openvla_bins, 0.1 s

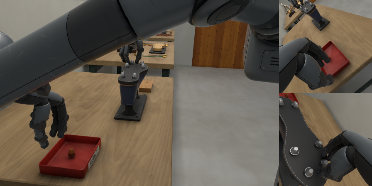R -31 -141 1087, -3 94 33, -89 13 -44, 26, tips 16 26 124, 25 68 125, 6 68 124, -13 40 67. L -194 95 548, -2 94 34, -27 32 -91, 30, tips 17 -24 123, 26 -70 125, 6 -70 125, -13 -40 67. Base. Camera 416, 2 -94 -34

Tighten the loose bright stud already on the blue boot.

128 128 128 128 111 123 68 128 128 128 128 128 128 128 128 128 128 128 128 128 128 128 128 128 128 81 128 128 128 128 128 128 128 128 128 128 128 128 128 128 128
